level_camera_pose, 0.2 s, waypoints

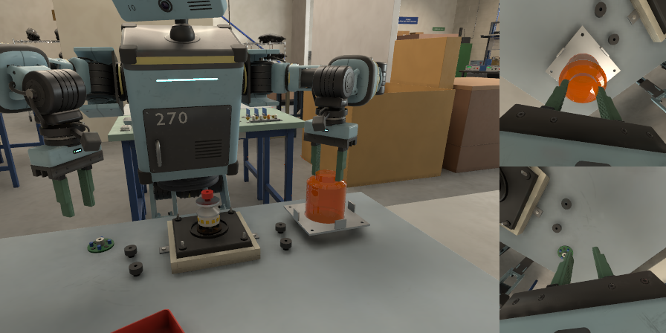R -323 259 569, 1 100 1, -37 1 -93, 37. L 180 264 743, 0 100 0, -73 0 68, 52. Base. Camera 404, 0 31 95, 100 1 0
R419565392501600501463501407037 L545566436500600500427500568052 B500500500

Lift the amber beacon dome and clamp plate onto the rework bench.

L545571436500600500427500568042 B499500500
